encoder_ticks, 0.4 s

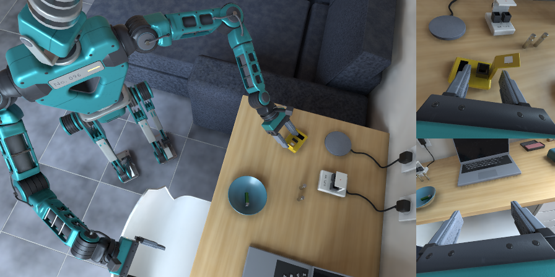R joints 45 16 -33 75 -124 46 -23, 664 -52 134, 64 62 -45, 69 -72 1, 94. L joints 18 81 -46 90 -164 27 80, 500 577 48, 75 31 -58, 38 -92 0, 56. Torso joints 140. Camera 685 121 1047, -31 17 -93, 47 88 0
2558,2234,1669,2899,639,2576,1788,94,2258,2971,1524,3070,182,2350,2961,56,140

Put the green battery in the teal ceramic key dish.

2557,2234,1669,2900,638,2577,1788,94,1850,2980,1948,3158,183,2385,2938,56,140
